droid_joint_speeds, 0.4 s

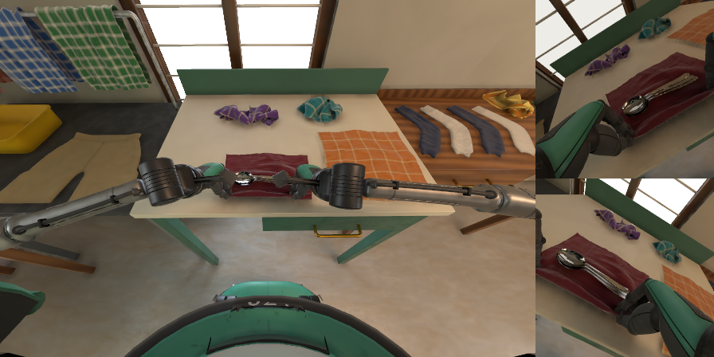R joints 69 56 -88 137 29 -76 91, 382 -80 871, -2 17 -99, 100 -2 -3, 0, tips 16 40 125, 25 49 125, 3 47 126, -10 43 56, -22 42 51. L joints 41 62 -59 139 30 -72 74, 385 118 873, -3 -18 -98, -100 3 3, 0, tips 14 -38 125, 24 -49 125, 7 -50 127, -10 -43 56, -22 -42 51. Torso joints 260. Base. Head 0 48. Camera 124 0 1303, 58 0 -81, 0 -100 0

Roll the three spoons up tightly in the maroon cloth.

[-0.11, -0.05, -0.12, -0.15, -0.15, 0.14, 0.04, 1.00, 0.000, 0.000, 0.000, 0.000, 0.000, 0.000, 0.000, 0.000, 0.000, 0.000, 0.000, 0.000, 0.000, 0.000, 0.000, -0.09, -0.05, -0.12, -0.15, -0.14, 0.14, 0.01, 1.00, 0.000, 0.000, 0.000, 0.000, 0.000, 0.000, 0.000, 0.000, 0.000, 0.000, 0.000, 0.000, 0.000, 0.000, 0.000, 0.057, 0.000, 0.000, 0.000, 0.00, 0.00]
